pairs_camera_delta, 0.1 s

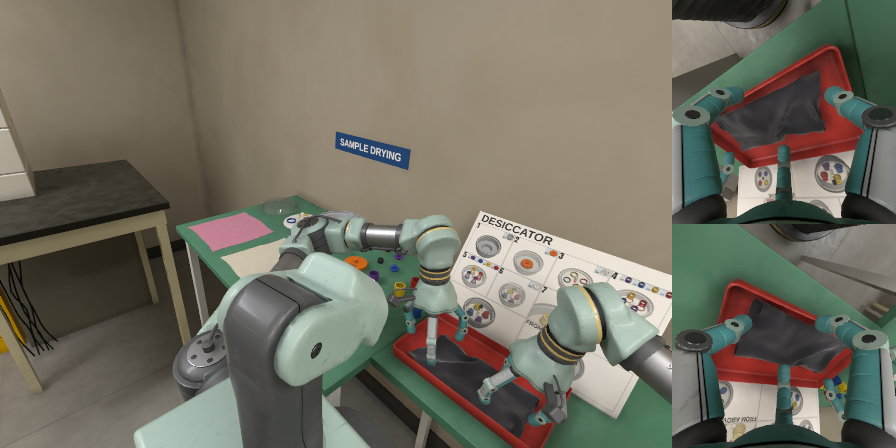R 316 313 599, -18 79 58, -63 -55 55, 80, tips 0 -49 147, 41 24 146, -41 24 146. L 212 252 712, 8 94 32, -64 -19 74, 100, tips 0 58 147, 50 -29 147, -50 -29 146. Base. Camera 616, 3 -90 -44

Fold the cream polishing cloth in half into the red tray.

R: position x=+8 y=-6 z=-17 rotation rx=-5.6 ry=+2.0 rz=-4.5 grip=+1 thumb thumb_x=+0 thumb_y=+0 thumb_z=+0 index index_x=+0 index_y=+0 index_z=+0 middle middle_x=+0 middle_y=+0 middle_z=+0 | L: position x=-6 y=-13 z=-5 rotation rx=+4.6 ry=-2.2 rz=+3.7 grip=+1 thumb thumb_x=+0 thumb_y=+0 thumb_z=+0 index index_x=+0 index_y=+0 index_z=+0 middle middle_x=+0 middle_y=+0 middle_z=+0 | base forward=+0 left=+0 turn_left=+0.0
